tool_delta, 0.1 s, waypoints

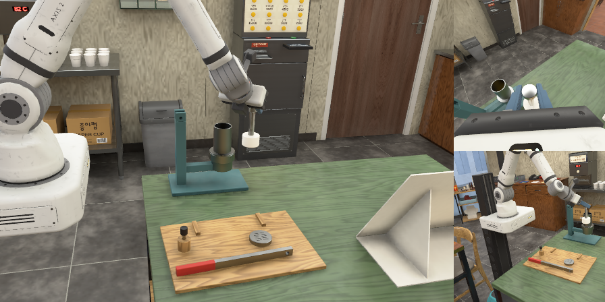R 82 367 1102, 32 58 74, 92 0 -40, 29. Base. Camera 1465, 1 41 91, 100 -3 0

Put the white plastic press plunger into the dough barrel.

R530474499504501497471 B500500500
